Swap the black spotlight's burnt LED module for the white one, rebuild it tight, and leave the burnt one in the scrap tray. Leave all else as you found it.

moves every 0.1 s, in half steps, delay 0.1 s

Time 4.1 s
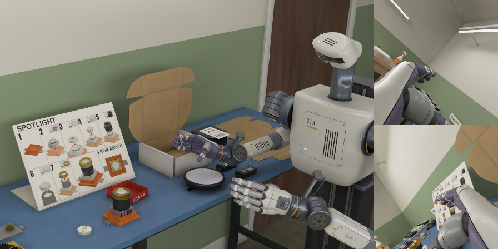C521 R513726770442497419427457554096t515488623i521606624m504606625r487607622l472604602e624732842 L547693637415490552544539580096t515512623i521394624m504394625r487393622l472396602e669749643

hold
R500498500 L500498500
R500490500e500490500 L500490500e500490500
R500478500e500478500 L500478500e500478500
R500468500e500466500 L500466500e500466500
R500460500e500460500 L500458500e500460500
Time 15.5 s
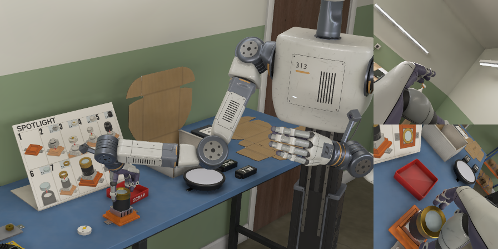C521 R457743713500600500548500588074t515503624i524592626m506591625r490540566l478539559e528695691 L558636587404490525519539590096t515512623i521394624m504394625r487393622l472396602e673693628

R500520500
hold
hold
Rt500505500i500496500m500495500
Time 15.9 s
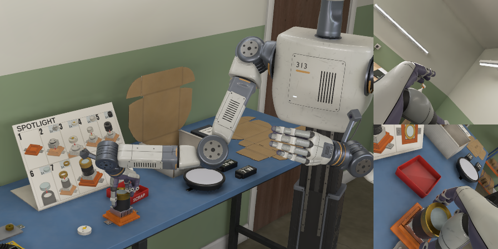C521 R457748713500600500548500588074t515503624i524592626m506591625r490540566l478539559e529695691 L558636587404490525519539590096t515512623i521394624m504394625r487393622l472396602e673692628

hold
Rt500505500i500496500m500495500
Rt500505500i500496500m500495500
Rt500504500i500496500m500495500
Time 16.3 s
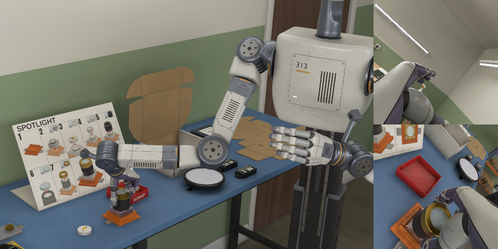C521 R458748713500600500548500588064t515507624i524588626m506586625r490540566l478539559e529695691 L558636587404490525519539590096t515512623i521394624m504394625r487393622l472396602e673692628

Rt500504500i500496500m500495500
Rt500504500i500496500m500495500
Rt500504500i500496500m500495500
Rt500504500i500495500m501500500
Rt500499500i500499500
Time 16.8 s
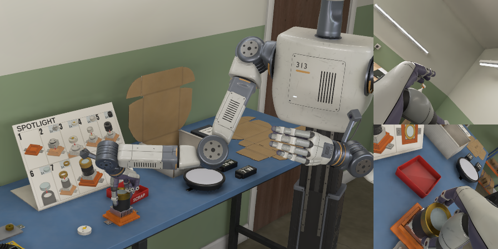C521 R458748713500600500548500588054t515512624i524581626m506581626r490540566l478539559e529695691 L558636587404490525519539590096t515512623i521394624m504394625r487393622l472396602e673692628

Rt500513498i499494499m500493498r500501499l501500499
Rt501528494i499487498m499485496r500500497l501501497
Rt503539489i498481497m499480494
Rt503537490r500500497
Rt503538489i498479496m500479494r500500497l501500498
Rl501500498
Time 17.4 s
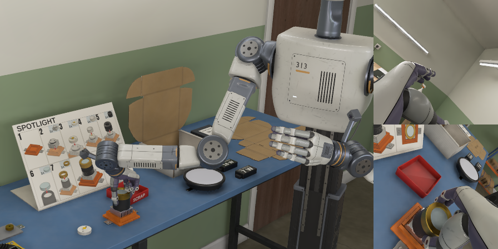C521 R457748713500600500548500588050t515515624i524581625m506579625r490540563l479540557e529695691 L558636587404490525519539590096t515512623i521394624m504394625r487393622l472396602e673692628

Rr500500497l500500498
Rr500501497l500500498
R500500500500494500500
R500500500500482500500t503539488r500501497l500501498
